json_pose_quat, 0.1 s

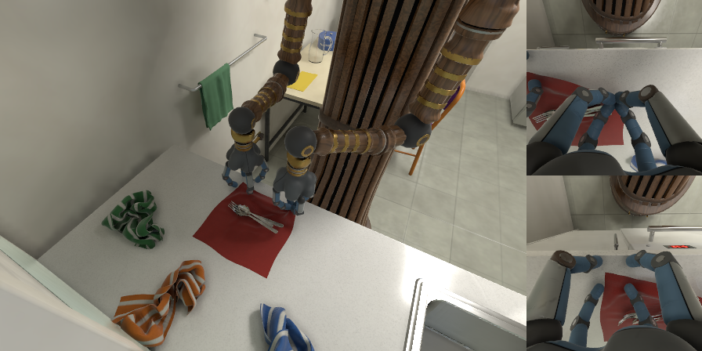R 453 -202 928, 0 0 -100, 60 80 0, 66, tips 0 -42 179, 43 0 179, 0 43 179, -43 0 179. L 470 13 971, 0 0 -100, -80 60 0, 3, tips 0 13 174, 9 1 172, 1 -10 172, -10 3 172. Camera 936 250 1701, -53 -40 -75, -61 79 0
{"right": {"position": [0.453, -0.202, 0.928], "rotation": [0.000, -0.319, -0.948, -0.002], "gripper": 0.066, "thumb": [0.000, -0.042, 0.179], "index": [0.043, 0.000, 0.179], "middle": [0.000, 0.043, 0.179], "ring": [-0.043, 0.000, 0.179]}, "left": {"position": [0.470, 0.013, 0.971], "rotation": [0.000, -0.446, 0.895, 0.002], "gripper": 0.003, "thumb": [0.000, 0.013, 0.174], "index": [0.009, 0.001, 0.172], "middle": [0.001, -0.010, 0.172], "ring": [-0.010, 0.003, 0.172]}}

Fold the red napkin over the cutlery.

{"right": {"position": [0.455, -0.199, 0.928], "gripper": 0.058, "thumb": [0.000, -0.038, 0.179], "index": [0.038, 0.000, 0.179], "middle": [0.000, 0.038, 0.179], "ring": [-0.038, 0.000, 0.179]}, "left": {"gripper": 0.000, "thumb": [0.000, -0.001, 0.165], "index": [-0.011, 0.000, 0.158], "middle": [0.000, 0.011, 0.158], "ring": [0.011, 0.000, 0.157]}}
